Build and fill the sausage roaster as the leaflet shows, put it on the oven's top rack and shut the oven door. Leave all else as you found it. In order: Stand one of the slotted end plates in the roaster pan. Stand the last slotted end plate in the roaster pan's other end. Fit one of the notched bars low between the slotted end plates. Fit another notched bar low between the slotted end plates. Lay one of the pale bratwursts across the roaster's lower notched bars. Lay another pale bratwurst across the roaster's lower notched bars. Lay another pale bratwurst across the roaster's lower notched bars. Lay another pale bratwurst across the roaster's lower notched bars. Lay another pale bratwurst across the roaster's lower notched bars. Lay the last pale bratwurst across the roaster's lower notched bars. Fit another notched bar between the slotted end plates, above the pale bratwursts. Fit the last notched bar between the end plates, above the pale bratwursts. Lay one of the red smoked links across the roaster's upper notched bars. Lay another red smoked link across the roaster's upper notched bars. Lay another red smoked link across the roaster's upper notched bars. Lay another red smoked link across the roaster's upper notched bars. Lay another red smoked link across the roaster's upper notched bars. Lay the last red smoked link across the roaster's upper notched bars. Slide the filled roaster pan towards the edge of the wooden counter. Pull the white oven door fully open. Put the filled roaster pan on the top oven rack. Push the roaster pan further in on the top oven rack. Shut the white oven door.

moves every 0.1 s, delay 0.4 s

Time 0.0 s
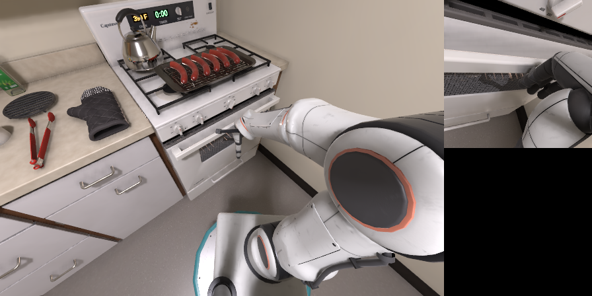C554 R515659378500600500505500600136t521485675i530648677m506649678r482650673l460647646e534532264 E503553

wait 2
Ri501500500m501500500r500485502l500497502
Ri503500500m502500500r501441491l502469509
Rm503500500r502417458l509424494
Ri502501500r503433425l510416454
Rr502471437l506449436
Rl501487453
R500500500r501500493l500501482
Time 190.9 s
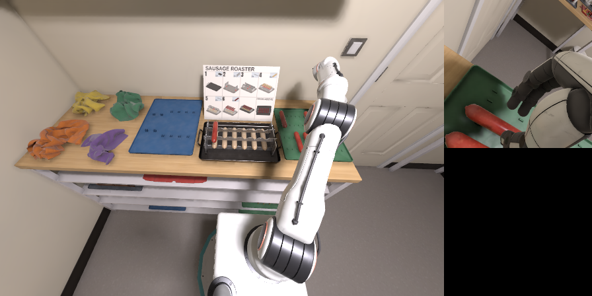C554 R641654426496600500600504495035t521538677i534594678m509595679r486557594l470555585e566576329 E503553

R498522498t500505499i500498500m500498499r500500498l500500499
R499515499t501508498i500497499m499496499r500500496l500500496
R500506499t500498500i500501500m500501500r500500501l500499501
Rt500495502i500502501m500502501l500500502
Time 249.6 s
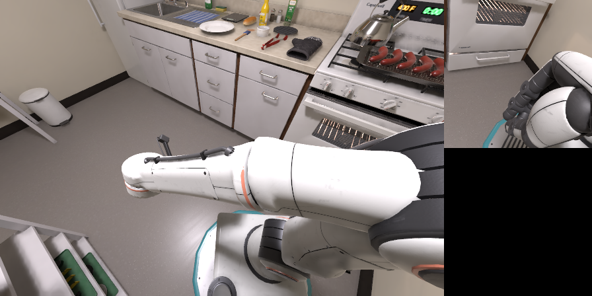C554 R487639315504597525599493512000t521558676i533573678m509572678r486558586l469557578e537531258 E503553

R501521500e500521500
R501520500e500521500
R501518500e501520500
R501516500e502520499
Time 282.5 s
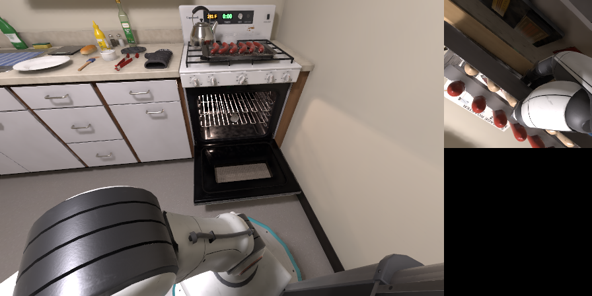C546 R397582141512438423508578438036t526595650i529652673m505652675r481646670l461631653e469544258 E460546

hold
hold
Rr500492502
Rm500494502
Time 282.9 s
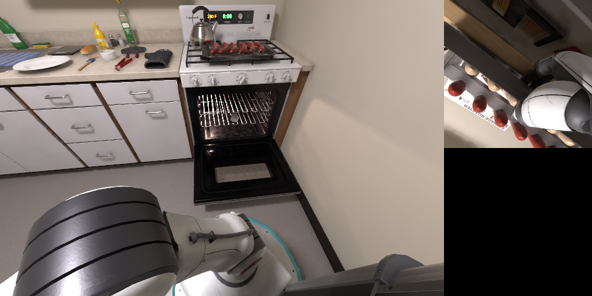C546 R397582141512437423508578438037t526596649i529654673m504654674r481648670l461632653e469544258 E460546

R501490501491500496500
R501487503488500497500i500494502
R500486504487500497500
R500485504487500496500
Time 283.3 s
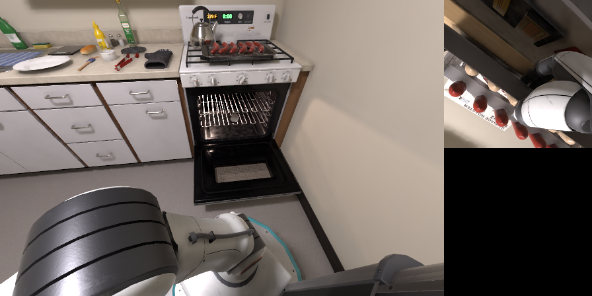C546 R397582141512437423508578438038t526596649i529655672m504656674r481650669l461633653e469544258 E460546

R501485503487500496500
R501485503487500497500
R501487502488500497500
Ri500493503
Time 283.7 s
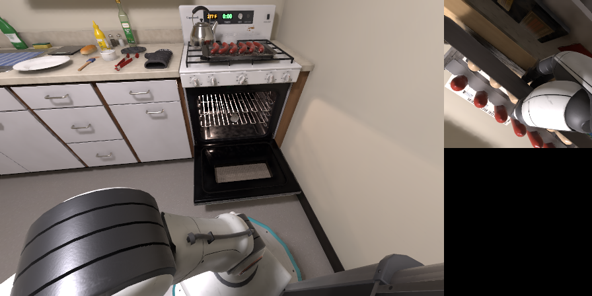C546 R397579143512433427507574433041t526597649i529660670m504659673r480651669l461632653e469544258 E460546

hold
Rm500493502
Rr500493502
R501492499
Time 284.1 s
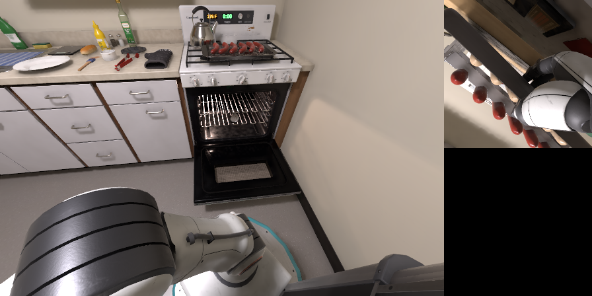C546 R397578144512430430507571430042t526597648i528662669m504660673r480650669l461631654e469544258 E460546

hold
R501492499
hold
hold
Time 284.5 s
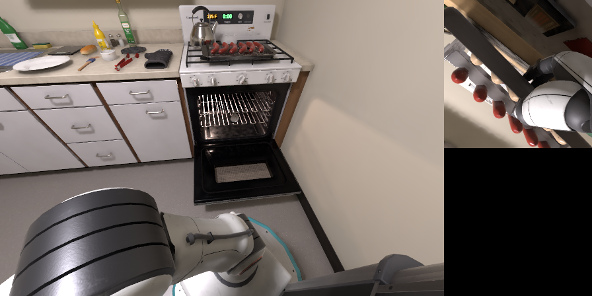C546 R397577144512429430507571430044t526598648i528664669m504662672r480652669l461631653e468545258 E460546

R501495497494500497500
R501497496496500497500
R502499495497500497500
R502500495497500496500m500495502
R502501495498499495500r500494502
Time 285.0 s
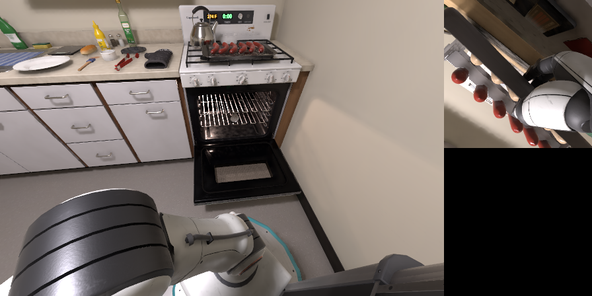C546 R397578144512430430507571430043t526598648i528664669m504662672r480652669l461631653e468545258 E460546

R501502496499500495500l500497501
R501503496498500496500
R502506497497500495500
R502509497498500495500
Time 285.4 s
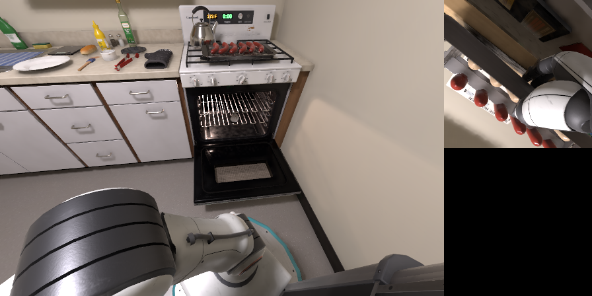C546 R397580142513434426507575434042t525598648i529662670m505662672r480654668l461635652e469545257 E460546

R502509496499500496500i500498500m500499500l500493503
R502504497i500499500m500502500r500495501l500496502
R502500497i500499501m500504500r500496501
Ri500499501
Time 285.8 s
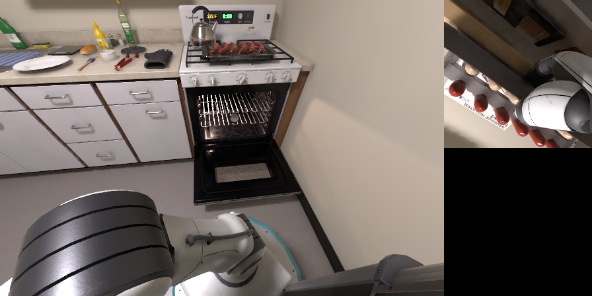C546 R397584141512437424508577437037t525599647i529657671m505658673r480653669l461636651e468545257 E460546

Rm500505499
Rt499489510i502497502m501498502r502494502l499500500
Rt499487511i502492503r501492502
Rt499487510i502493502m500499501
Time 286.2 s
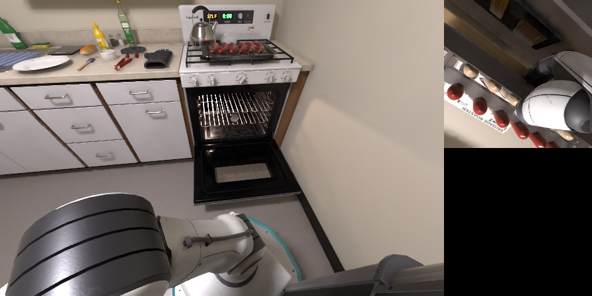C546 R397586140512437423508578438035t525600646i529656672m505656674r480652669l461636652e468545256 E460546

R502502499501500500500t500486510i501496501m500501501r500495501
R502502499501500501500t504485510m500502500
Rt505489507m500503500r500496501
R501502500t503490506i500499500m500504499
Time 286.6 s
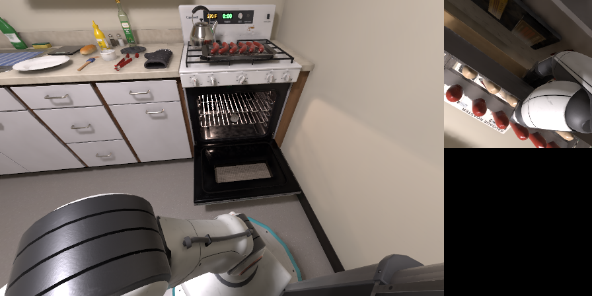C546 R397587140511438423509578438044t524588656i530652674m505654675r481650670l461635652e467545256 E460546

Rt502489506r500496501
Rt505483507r500495501l500501500
Rt511483506i499498501m500503500
Rt511484503
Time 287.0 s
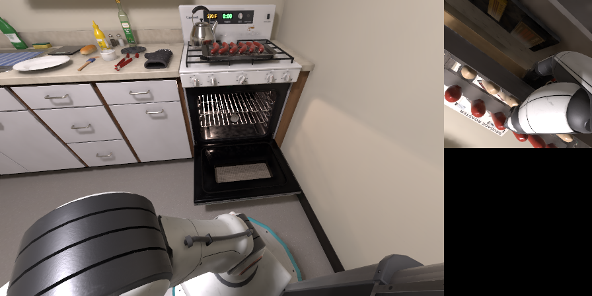C546 R397587140512439422508579439060t529572668i531652674m505653675r481648670l461634652e468545256 E460546

Rt512485502
Rt509485501
Rt501472502
R501501502t499472501
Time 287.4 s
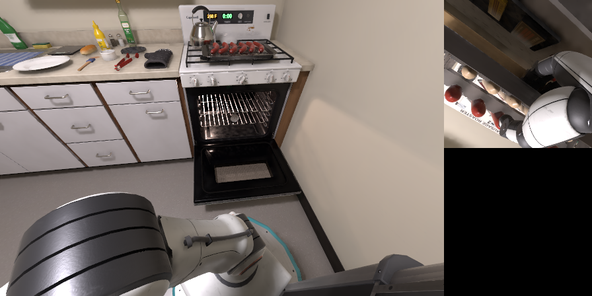C546 R397587140512439422508579439081t541550675i530652674m505653675r481648670l461635652e468545256 E460546

R501501503t498477500
Rt500487500r501494501
R501501502t500493500i500497501m500498501
Rt500496500
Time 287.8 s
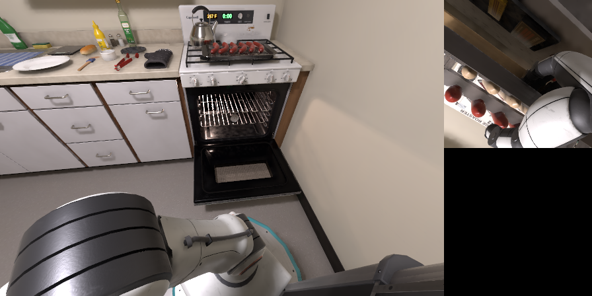C546 R397587140512439422508579439108t545524677i530652674m505654675r481648670l461635652e468545257 E460546

Rt500497500i500497501r500496501
Ri500487503m500488502r500487502l499491503
R500499501i500486503m500485502r500486502l495497501
Rm500485502l496497501
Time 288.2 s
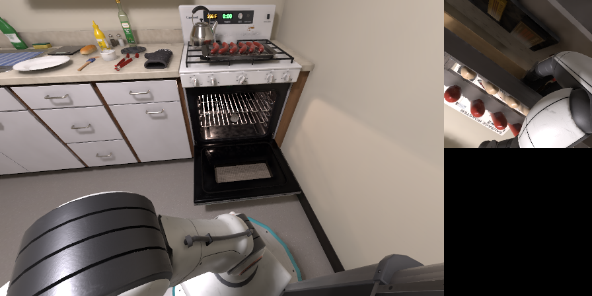C546 R397587141512439422508579439121t545510677i530650675m505654676r482646670l461635652e468545257 E460546

Ri500492502m500485501l498497500
Rt500499501i500494502m500485501l501495501
Rt500499500i500495501m500485500r500495501l501495501
Rl502494501
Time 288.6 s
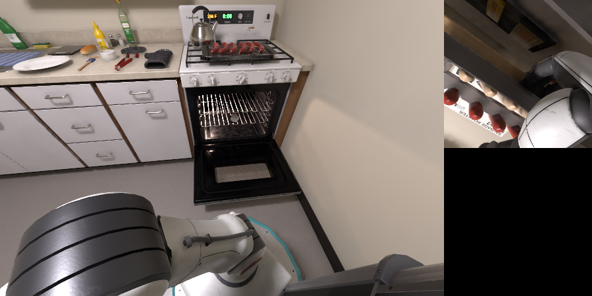C546 R397589141512439421508579440114t545508677i530643676m505644678r482639672l457630654e468545257 E460546

Rt499500500
Rm500486501l502495500
Ri500497501l503495500
Rr500498500l504494500
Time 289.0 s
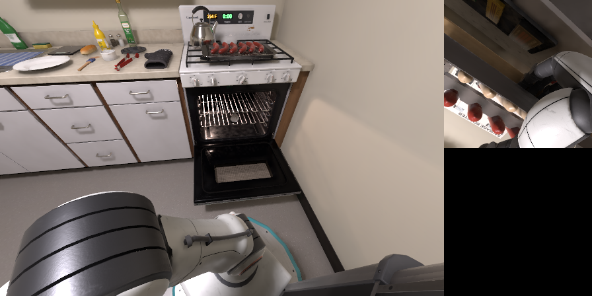C546 R397589141512440421508580441112t545507677i530640677m505640678r482636672l458623655e468545257 E460546

Rl504491501
Rm501487500r500497500l503489501
Rr500495501l502488501
Rm500488500r500492501l501490501
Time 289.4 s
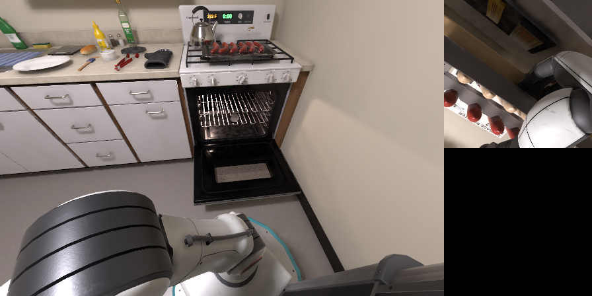C546 R397588141512440421508580440111t544507677i530640677m505639678r482635672l461620655e468545257 E460546

Ri500499500r500491500l499492501
R501496503i500495501m500489500r500492500l498495501
R500495507m500489500l497499500
R499496508m500488500l497503500
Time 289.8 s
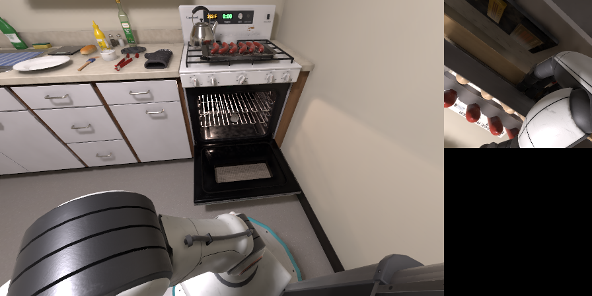C546 R397588141512439421507580440108t544507677i530638678m506635678r482631673l463613655e468545257 E460546

R499500507l498507499
R500505504i500497500l500509498
R501507502m500489500l501504499
R501507501m500490500l500498500
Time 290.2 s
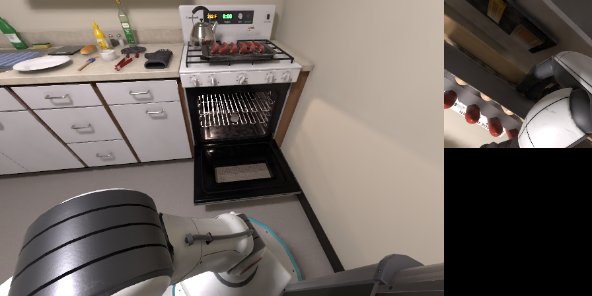C546 R397588143512439421507580440106t544507677i530635678m506634678r482629673l460614655e468545258 E460546

R501509501l500495501
R501509501i500498501m500492500r500496500
Rm500491499r500495500
Ri500499500
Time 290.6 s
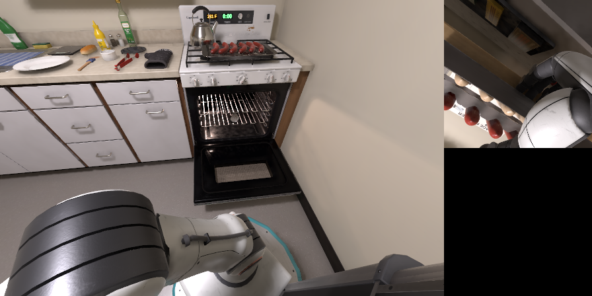C546 R397591144512439422508579439103t544507677i530633678m506631678r482627673l460620654e466546257 E460546

Rl499500500
hold
hold
hold
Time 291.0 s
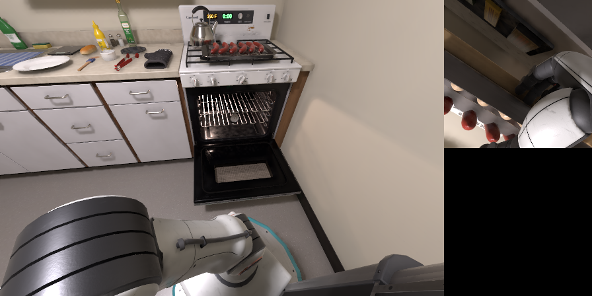C546 R397594144511438422509579439097t544507677i530631679m506621677r482620673l460617655e465546256 E460546

R501499500
hold
hold
R501499501
R501503500
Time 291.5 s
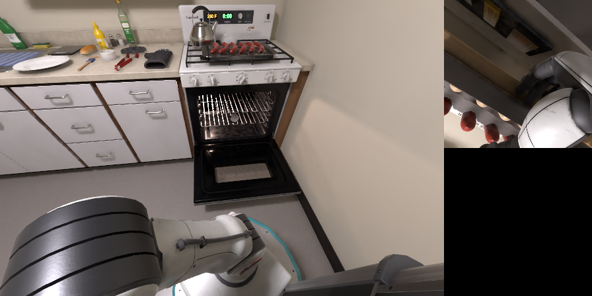C546 R397594144511438422509579439097t544507677i530631679m506620677r482620673l459617655e465547256 E460546

R500507499500501500500
R499507496500502500500t500504500
R498503493500504500500t502508499
R498502491500505500500t504510499
R498502492500504500500t505508499
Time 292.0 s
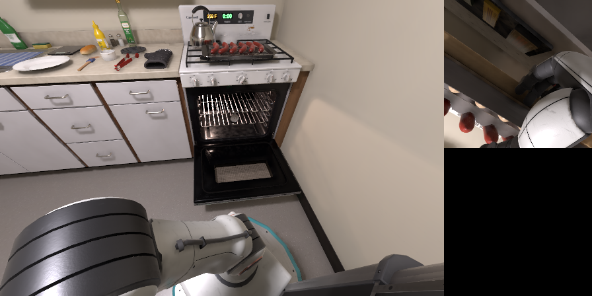C546 R397596143511438422508579439096t544508677i530631679m506619677r482620673l459617655e464547256 E460546

R499501495t504505499
hold
hold
Rt501501500
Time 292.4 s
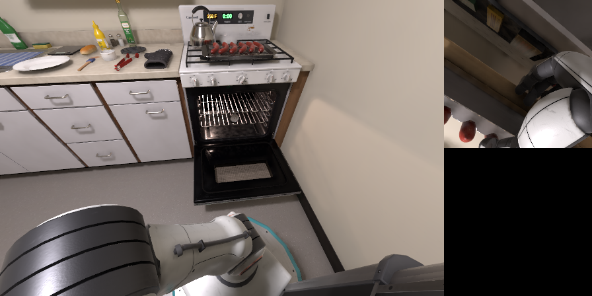C546 R395597140507438422505579438087t547517676i530631679m506619677r482620673l459617655e465547254 E460546

R500499501500501500500
hold
R501499501t481507501i500486501m500490500r500488500l500496500
hold
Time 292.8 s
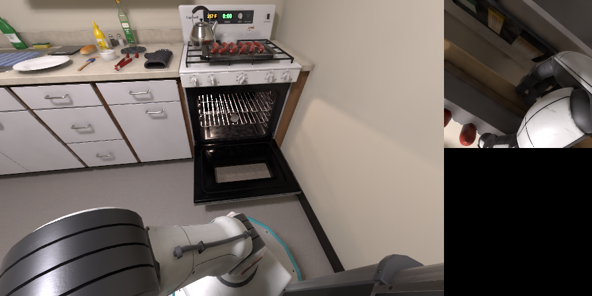C546 R395597139506438421504579439084t550520676i530631679m506619677r482620673l459617655e465547254 E460546

Rt482506500i500486500r500490500
Rt484504500i500492500
Rt483505499i500494499
Rt483508499i500495499m500500501
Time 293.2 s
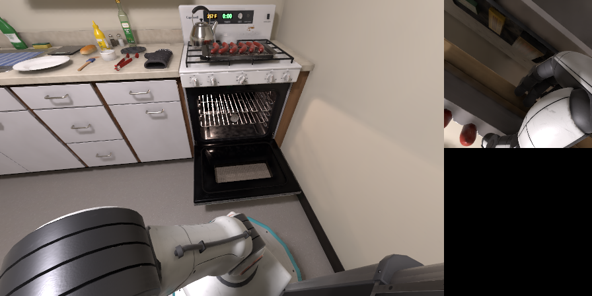C546 R395597139506438421504579438069t535525677i530620679m506611677r482610673l459613655e465547254 E460546

Rt487509498
Rt496509498
Rt508508500
Rt518505500
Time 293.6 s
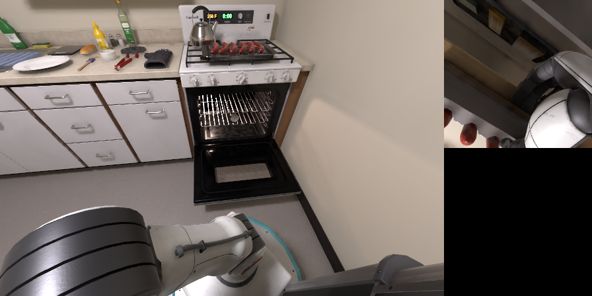C546 R395597139506438421504579439060t515528676i530610678m506610678r482607673l459613655e465547254 E460546

Rt520503500
Rt519501499
Rt512500499
Rt500499500
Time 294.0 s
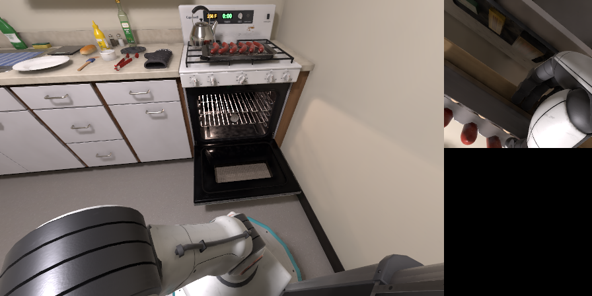C546 R395597139506439421504579439057t518532676i530609678m506610678r482607673l459613655e465547254 E460546

Rt491499501
R500496501t489499501
R501490501t491500501
R501487501t493501501
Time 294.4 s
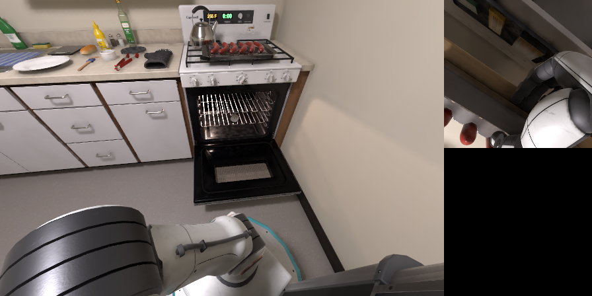C546 R395597139506439421504579439059t535529676i530609678m506610678r482607673l459613655e465547254 E460546

R500487501t498500501
R500484500t501500500m499497499
R500481500i499495499m500496499r501497499
R501478500r501494499
